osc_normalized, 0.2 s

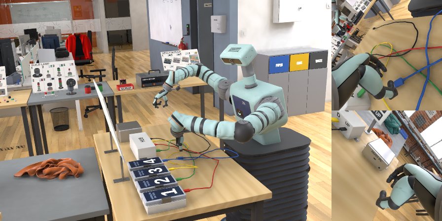R 499 -331 131, 0 0 -100, 100 0 0, 14, tips 14 21 90, 14 58 91, 6 36 62. L 536 133 45, 0 4 -100, 21 98 4, 16, tips 14 -19 91, 14 -59 92, 5 -36 62. Base. Camera 1010 1603 696, -26 -92 -28, -96 28 -5

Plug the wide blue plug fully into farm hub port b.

[0.000, 0.000, 0.000, 0.000, 0.000, 0.000, 0.66, 0.000, 0.000, 0.000, 0.000, 0.000, 0.000, 0.000, 0.000, 0.000, 0.067, -0.020, 0.004, 0.011, -0.006, 0.010, 0.61, 0.000, 0.000, 0.000, 0.000, 0.000, 0.000, 0.000, 0.000, 0.000, 0.000, 0.000, 0.000]
